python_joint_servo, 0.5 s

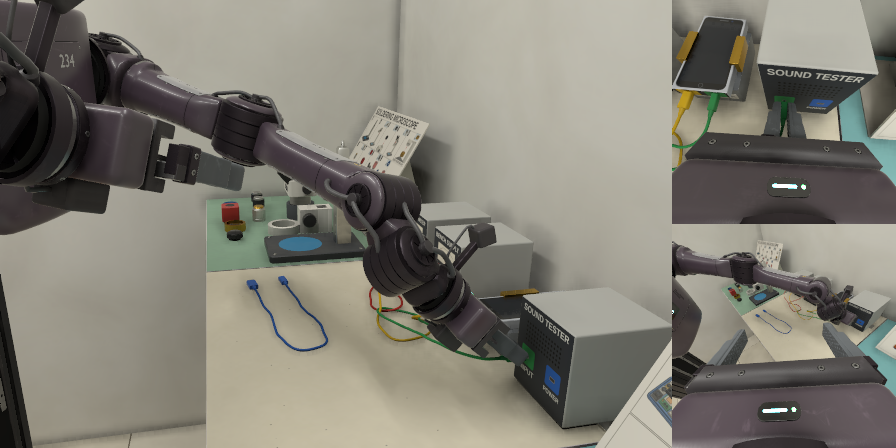R joints -30 74 54 118 -65 53 -119, 390 -258 339, 21 92 -34, 97 -24 -6, 110. L joints 73 -13 -86 31 -42 -55 -52, 728 -26 63, 71 28 -65, 35 -94 -2, 9. Torso joints 673. Base. Camera 590 -699 433, -13 95 -30, 99 13 0
right.servo_j([-0.517, 1.285, 0.940, 2.059, -1.139, 0.932, -2.084])
right.gripper.move(0.110)
left.servo_j([1.273, -0.218, -1.498, 0.536, -0.733, -0.959, -0.907])
left.gripper.move(0.009)
torso.move(0.673)
base.move(0.000, 0.000, 0.000)

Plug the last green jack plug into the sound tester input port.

right.servo_j([-0.517, 1.293, 0.931, 2.052, -1.130, 0.932, -2.083])
left.servo_j([1.277, -0.244, -1.528, 0.445, -0.642, -0.901, -0.966])
left.gripper.move(0.000)
base.move(0.001, 0.000, 0.000)
